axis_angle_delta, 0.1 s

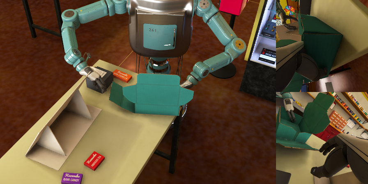R 579 -294 109, 13 33 -93, 64 69 33, 50, tips 15 14 124, 21 79 125, 4 79 125. L 587 128 27, 65 0 -76, 0 100 0, 8, tips 13 -38 121, 21 -59 124, 3 -62 125. Base. Camera 1859 26 1385, -70 -7 -71, -9 100 -1

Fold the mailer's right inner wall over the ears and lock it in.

right position: 0.2 -0.1 -3.4; rotation: 0.84 -0.34 0.42 3.5; gripper: 5.0; thumb: 0.0 0.0 0.0; index: 0.0 0.0 0.0; middle: 0.0 -0.1 0.0
left position: 0.1 0.2 -0.5; rotation: 0.19 -0.97 -0.12 0.7; gripper: 0.0; thumb: 0.1 -0.4 -0.1; index: 0.0 0.2 0.0; middle: 0.0 0.1 0.0
base: 0.0 0.0 0.0
